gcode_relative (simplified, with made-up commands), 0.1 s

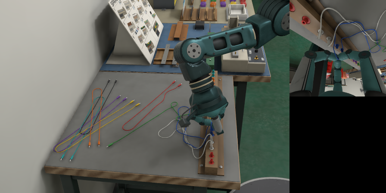R 315 165 58, -21 -31 -93, 37 -90 22, 0, tips 0 -8 135, 9 5 136, -6 4 136. Base. Camera 350 978 677, 16 -83 -54, -99 -16 -6

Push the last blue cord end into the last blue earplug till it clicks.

G91 G1 X0.5 Y1.1 Z-0.1 A1.6 B-4.4 C-5.5 S0.0
M100 (thumb) 0.0 1.9 -1.0
M100 (index) -2.0 -1.0 -2.0
M100 (middle) 2.0 -1.0 -2.0
